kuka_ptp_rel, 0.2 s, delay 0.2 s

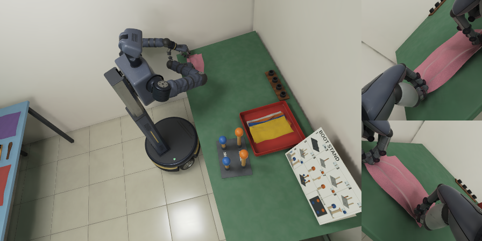R joints 62 -1 -102 99 19 -107 112, 434 83 24, 16 -7 -98, 96 -22 17, 0, tips 13 36 124, 24 45 124, 6 50 123, -10 43 56, -22 42 51. L joints 26 63 -48 109 55 -35 4, 509 247 25, 16 -7 -98, -79 59 -17, 0, tips 17 -46 122, 23 -53 125, 6 -52 124, -10 -43 55, -22 -42 51. Torso joints 695. Base. Camera -145 -1153 1489, 14 52 -84, 80 -56 -21

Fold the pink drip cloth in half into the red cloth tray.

L: PTP_REL {A1 1.10, A2 -0.04, A3 -0.82, A4 -1.07, A5 3.73, A6 -0.35, A7 -2.42}
L: SET_thumb({thumb_x -0.6, thumb_y 8.1, thumb_z 3.2})
L: SET_index({index_x 0.5, index_y -5.2, index_z 1.8})
L: SET_middle({middle_x 0.6, middle_y -5.9, middle_z 2.0})
L: SET_ring({ring_x 0.1, ring_y 0.6, ring_z 2.5})
L: SET_little({little_x 0.3, little_y 0.5, little_z 1.5})
